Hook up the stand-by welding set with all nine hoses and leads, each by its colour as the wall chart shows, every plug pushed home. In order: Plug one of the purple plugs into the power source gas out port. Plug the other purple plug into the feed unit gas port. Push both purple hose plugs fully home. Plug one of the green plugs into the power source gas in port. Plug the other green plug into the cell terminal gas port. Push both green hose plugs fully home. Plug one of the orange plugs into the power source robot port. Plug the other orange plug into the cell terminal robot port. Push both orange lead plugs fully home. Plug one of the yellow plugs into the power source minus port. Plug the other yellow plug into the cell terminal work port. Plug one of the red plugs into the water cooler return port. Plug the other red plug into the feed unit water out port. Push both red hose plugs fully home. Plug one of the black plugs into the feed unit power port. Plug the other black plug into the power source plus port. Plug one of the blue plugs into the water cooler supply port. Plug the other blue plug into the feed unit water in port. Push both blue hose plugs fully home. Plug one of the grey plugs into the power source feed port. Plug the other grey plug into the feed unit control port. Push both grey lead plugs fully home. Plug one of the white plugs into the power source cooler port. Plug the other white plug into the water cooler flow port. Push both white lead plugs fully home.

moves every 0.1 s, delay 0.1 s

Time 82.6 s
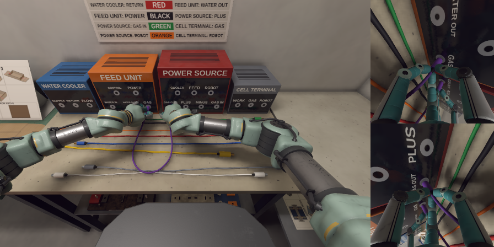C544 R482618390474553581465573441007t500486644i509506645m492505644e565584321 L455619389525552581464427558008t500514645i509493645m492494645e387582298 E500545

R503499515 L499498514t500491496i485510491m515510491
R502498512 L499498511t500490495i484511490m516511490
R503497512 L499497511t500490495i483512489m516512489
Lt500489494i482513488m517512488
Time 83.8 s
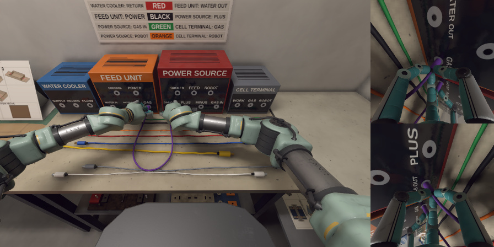C544 R482618392474553581465573441007t500488644i509508645m493507645e564584323 L455618392525553581464427558007t500511643i509492645m493493644e387581299 E500545

R503498500t500507496i485489490m513489490 L499498499t500493496i485511490m514511490
R503498499t500497500i499497497m500498498 L499498499t500503501i499503498m500502498
Rt500491503i509504502m489504502 L499497499t500509503i509497502m489496502
R503497499t500491503i511505502m488505503 L499497498t500510503i511496502m487495502
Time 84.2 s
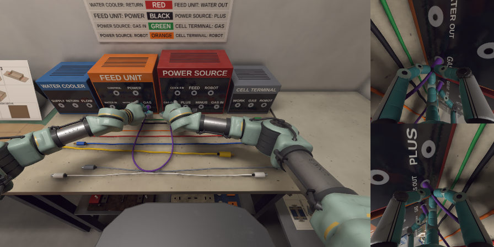C545 R483618390474553581465573441009t500486644i509507644m491507644e565584320 L455618389525552581464427558009t500514644i510492645m491493644e386582297 E500545

R502497497t500491503i512505503m487505503 L500496496t500510503i512495503m487495503
R502495493t500497501i506502501m494503501 L500495493t500504501i505497501m494497501
R503493489i502500500m499501500 L499492490t500501500i501499500m499499500
R505490487i499500500 L497490487t500499500
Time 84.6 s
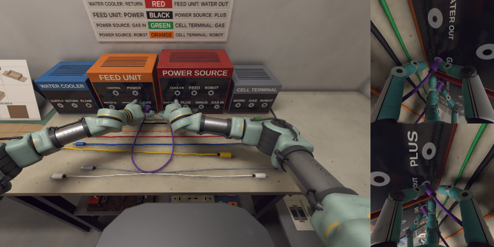C545 R483618389474553581465573441031t500477647i520512647m479512647e566584319 L455618388525552582464427558031t500524647i520488647m479489647e386581295 E500545

R509486484m501499500 L493486484
R514482483 L489481483t500499500
R516477483 L486478483
R515477485 L487477485
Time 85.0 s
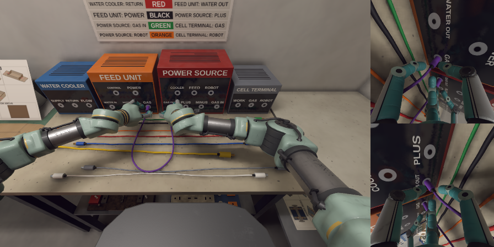C545 R485615385474552581465573442030t500477647i520512647m480511647e569584319 L453615384525552582464427558030t500523647i520488647m480488646e383580293 E500545

R511482489 L491482489
R506489494
hold
hold
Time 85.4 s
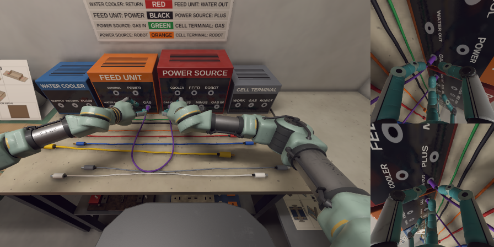C545 R489609381474552581465573442029t500477647i520511647m480511647e573582320 L449609381525552582464427558030t500523647i520488647m480488646e379576290 E500545

hold
hold
R504489495499501500500 L499490496500499500500
R508480493499503499500 L495480493499497501500
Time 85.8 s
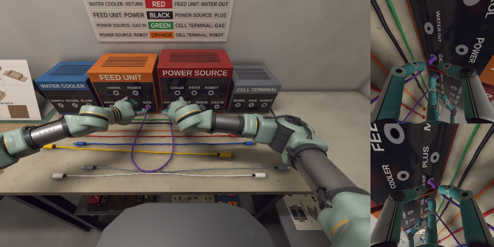C545 R489609381474552581465573442029t500477647i520511647m480511647e573581320 L449609381525552582464427558030t500523647i520488647m480488646e379576290 E500545

R516468491498506499500 L490469491498494501500
R523461490497509498500 L485460491496492502500
R531454490495512498500 L479453491495489502500
R538449491494515497500 L474448492494486503500
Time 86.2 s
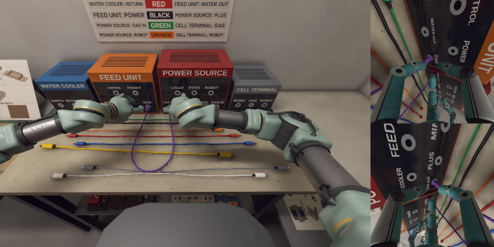C545 R492602379479554581463572442029t500477647i519512647m480511647e574578320 L446602379521554582462428557030t500523647i520488647m480488646e377571290 E500545

R543449492493517497500 L470449492493483504500
R545452492492519496500 L469453492492482504500
R546460491492520496500 L468460491491480504500
R546467491491521496500 L468468491491480504500
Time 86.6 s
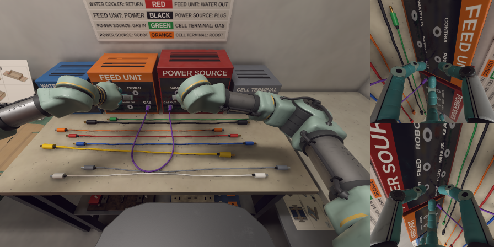C545 R506586377496561579454569444029t500477647i519511647m480511647e577563323 L436586377504560580454430555030t500523647i520488647m480488646e376558291 E500545

R546477491491522496500 L468478491491479505500
R546485491490523496500 L468486491491478505500
R545492490490523495500 L469492490490477505500
R545495490490523495500 L469495490490477505500
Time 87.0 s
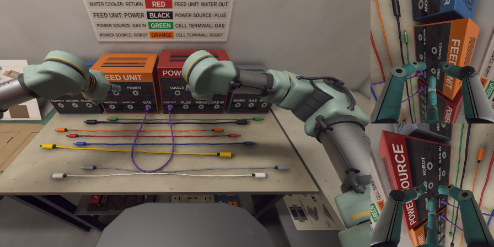C545 R519580375513567573446567448029t500477647i519511647m480511647e580553323 L426580374487567573446433551030t500523647i520488647m480488646e377553292 E500545

R545497490490523495500 L469497490490477505500
R545498490491524496500 L469497490490477505500
R545499490490524496500 L469498490490477505500
R544500491490523496500 L469499491490477505500
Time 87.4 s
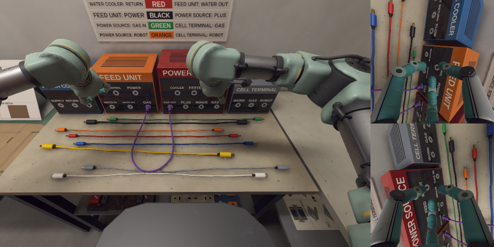C545 R533579372533573560438565456029t500477647i519511647m480511647e582540321 L416580371467573560438435544030t500523647i520488647m480488646e379547294 E500545

R545503493490523495500 L469502493491478505500
R545507496491522495500 L468506496491478505500
R544512500491522496500e502498499 L469512500491479505500
R543516503492520496500e503507501 L470516503492480504500
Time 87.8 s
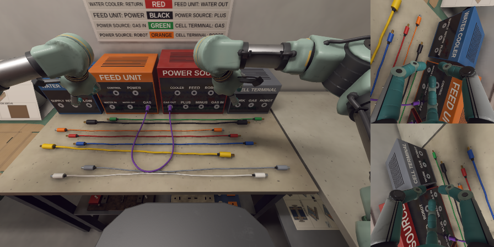C545 R547581369549576543431564465029t500477647i519511647m480511647e583532319 L405581369451576543431436535030t500523647i520488647m480488646e382542297 E500545

R538518505493518497500 L473518505493482504500
R533519506494515497500 L478518506494485503500
R525516505495511498500 L483515505495489503500
R518511504497508498500 L488511504497493502500
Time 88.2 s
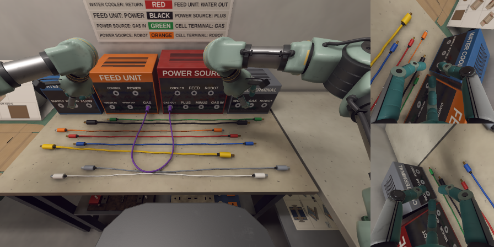C545 R560587370559577524427564475029t500477647i519511647m480511647e584534319 L395587370441577524428436526030t500523647i520488647m480488646e386543301 E500545

R511506501 L493506501498496501500
L497502500
R502500499500501500500 L500500499500499500500
hold
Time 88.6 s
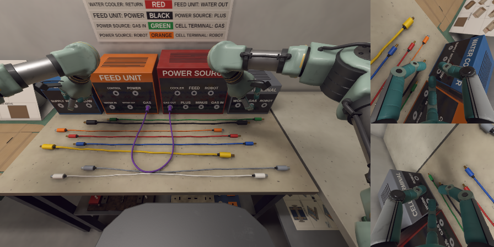C545 R563590371562576519427565477029t500477647i519511647m480511647e584535319 L393590371439577520427436524030t500523647i520488647m480488646e387543302 E500545

hold
hold
hold
hold
B500496500
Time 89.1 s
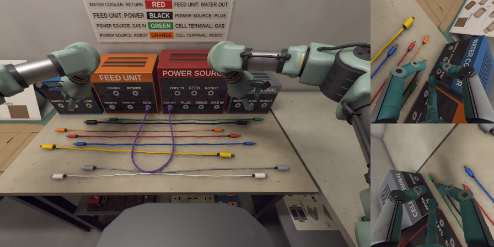C545 R563590371562577519427564478029t500477647i519511647m480511647e584536319 L393590371439577520427436523030t500523647i520488647m480488646e387544302 E500545

B500484500
L502497498 B500467500
B500455500
B500451500
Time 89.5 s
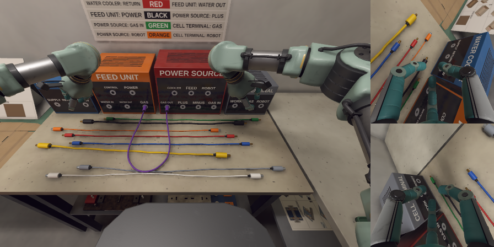C545 R565589371562576519427565478029t500477647i519511647m480511647e588536319 L395590371439577520427436523030t500523647i520488647m480488646e390543302 E500545

B500457499
B500471499
hold
hold
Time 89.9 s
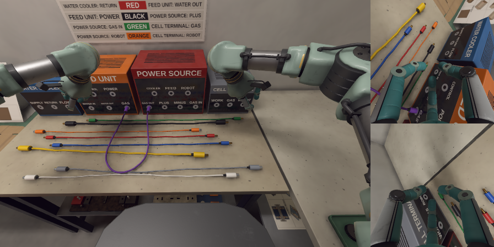C545 R562590371561577519426563478029t500477647i519511647m480511647e579536319 L391588371438576520428435523030t500523647i520488647m480488646e382543302 E500545

hold
hold
hold
hold
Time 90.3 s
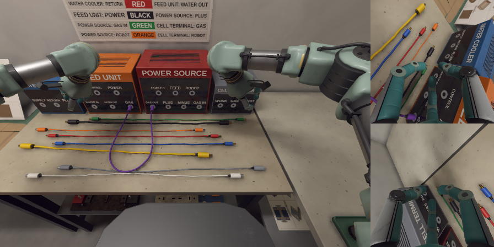C545 R564589371562576519427565478029t500477647i519511647m480511647e586535319 L393590371439577520427436523030t500523647i520488647m480488646e389544302 E500545

hold
hold
hold
hold
